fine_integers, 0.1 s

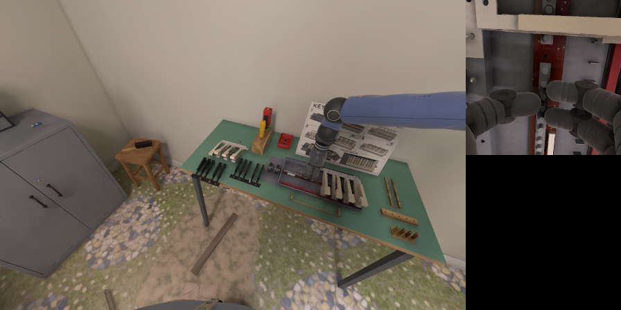R 758 -258 32, 0 0 -100, -97 23 0, 4, tips 0 -14 158, 15 12 160, -15 12 160. Base. Camera 131 3 702, 71 14 -69, 19 -98 -1
75758,-25812,3172,19533,-24581,12,389,0,-1411,15796,1517,1234,15953,-1517,1222,15970,0,0,0

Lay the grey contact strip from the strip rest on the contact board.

75429,-27063,2386,19631,-24503,-9,0,0,-1086,15585,1517,974,15836,-1517,903,15816,-2,-2,-6
